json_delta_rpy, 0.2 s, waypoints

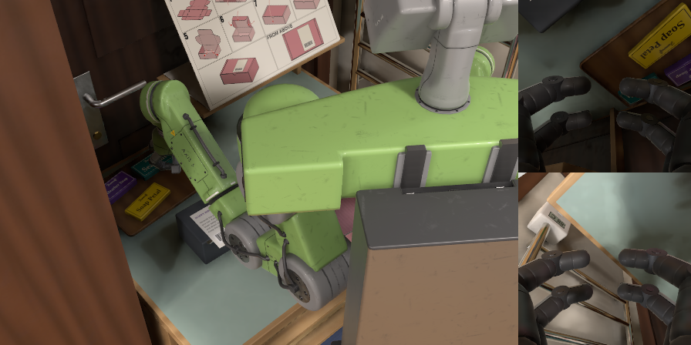R 488 -190 143, 34 0 -94, 0 100 0, 24, tips 18 -20 131, 18 20 131, -18 20 130, -18 -20 130. L 448 400 143, 34 0 -94, 0 100 0, 24, tips 18 20 131, 18 -20 131, -18 -20 131, -18 20 130. Base. Camera -604 252 1140, 71 -2 -71, -6 -100 -4

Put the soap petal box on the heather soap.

{"right": {"position": {"x": -0.3, "y": -0.2, "z": -7.8}, "rotation": {"roll": 0.0, "pitch": -0.1, "yaw": -0.2}, "grip": 0.18, "thumb": {"thumb_x": 0.0, "thumb_y": 0.1, "thumb_z": 0.0}, "index": {"index_x": 0.0, "index_y": -0.1, "index_z": 0.1}, "middle": {"middle_x": 0.0, "middle_y": -0.7, "middle_z": -0.2}, "ring": {"ring_x": 0.0, "ring_y": 0.8, "ring_z": -0.3}}, "left": {"position": {"x": -0.1, "y": -0.4, "z": -7.6}, "rotation": {"roll": 0.0, "pitch": -0.1, "yaw": 0.0}, "thumb": {"thumb_x": 1.0, "thumb_y": 0.9, "thumb_z": -0.9}, "index": {"index_x": 0.0, "index_y": -0.1, "index_z": -0.7}, "middle": {"middle_x": 0.0, "middle_y": 0.2, "middle_z": -0.5}, "ring": {"ring_x": 0.0, "ring_y": -0.1, "ring_z": 0.1}}, "base": {"forward": 0.1, "left": -0.1, "turn_left": 0.0}}
